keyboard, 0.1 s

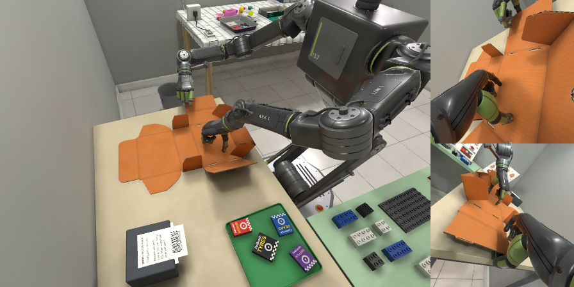R -107 617 814, 4 92 -39, 10 -39 -91, 26, tips 16 19 107, 17 76 108, 6 44 74, -10 40 66, -21 39 59. L -2 619 578, -6 99 -9, 87 0 -49, 49, tips 12 -2 124, 15 -89 124, 6 -44 75, -10 -40 66, -21 -39 60. Base. Camera 1415, 0 73 69, 100 -1 0

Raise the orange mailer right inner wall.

R> d8 r3 s3 k1 x1 L> x15
